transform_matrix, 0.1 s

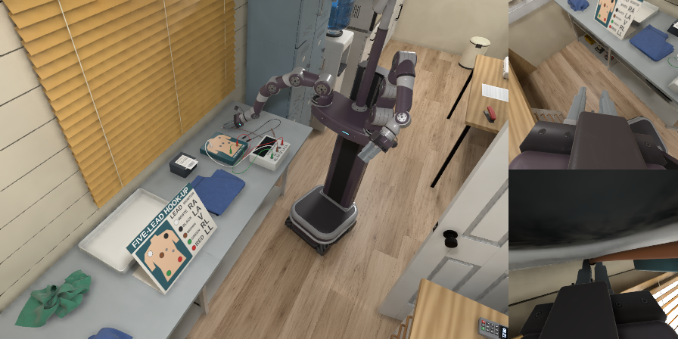R 378 -696 798, 66 -56 -50, 65 76 0, 11. L 429 325 1255, 70 -18 -69, -45 -86 -24, 28. Base. Camera 1555 780 2253, -50 -50 -70, -73 68 4
right matrix: -0.381 0.645 0.662 0.378 0.317 0.764 -0.562 -0.696 -0.868 -0.004 -0.496 0.798; gripper: 0.011
left matrix: 0.550 -0.451 0.703 0.429 -0.476 -0.861 -0.180 0.325 0.687 -0.235 -0.688 1.255; gripper: 0.028
base: 0.000 0.000 0.000

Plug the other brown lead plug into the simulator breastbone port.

right matrix: -0.335 0.657 0.676 0.375 0.395 0.749 -0.532 -0.695 -0.855 0.088 -0.511 0.824; gripper: 0.000
left matrix: 0.549 -0.451 0.703 0.430 -0.475 -0.861 -0.181 0.324 0.687 -0.235 -0.687 1.255
